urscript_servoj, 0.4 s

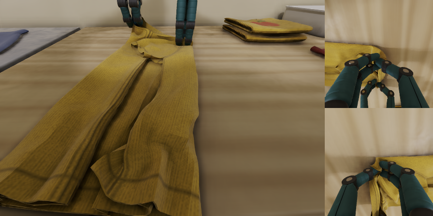R joints 106 39 -68 76 87 -92 -113, 567 -53 797, -7 1 -100, -99 12 7, 0, tips 0 -8 143, 12 8 145, -12 8 144. L joints 115 45 -78 79 -86 87 53, 582 69 839, 0 -1 -100, 99 -11 0, 0, tips 0 1 140, 12 -6 145, -12 0 143. Torso joints 364. Base. Head 0 40. Camera 177 0 895, 77 0 -64, 0 -100 0
servoj([1.8533, 0.6848, -1.1941, 1.3331, 1.5205, -1.6137, -1.9806]) # right
rq_move(255) # right
set_thumb([0.000, -0.008, 0.143]) # right
set_index([0.012, 0.008, 0.145]) # right
set_middle([-0.012, 0.008, 0.144]) # right
servoj([2.0153, 0.7775, -1.3602, 1.3722, -1.4937, 1.5227, 0.9256]) # left
rq_move(255) # left
set_thumb([0.000, 0.001, 0.140]) # left
set_index([0.012, -0.006, 0.145]) # left
set_middle([-0.012, 0.000, 0.143]) # left
set_torso([0.364])
set_base([0.000, 0.000, 0.0000])
set_head([0.0023, 0.6998])

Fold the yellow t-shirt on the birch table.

servoj([1.8603, 0.6973, -1.1874, 1.3631, 1.5220, -1.6226, -1.9609]) # right
set_thumb([0.000, 0.001, 0.139]) # right
set_index([0.012, 0.001, 0.142]) # right
set_middle([-0.012, 0.001, 0.142]) # right
servoj([2.0170, 0.7783, -1.3595, 1.3729, -1.4927, 1.5245, 0.9262]) # left
set_thumb([0.000, -0.016, 0.129]) # left
set_index([0.012, 0.014, 0.134]) # left
set_middle([-0.012, 0.013, 0.135]) # left
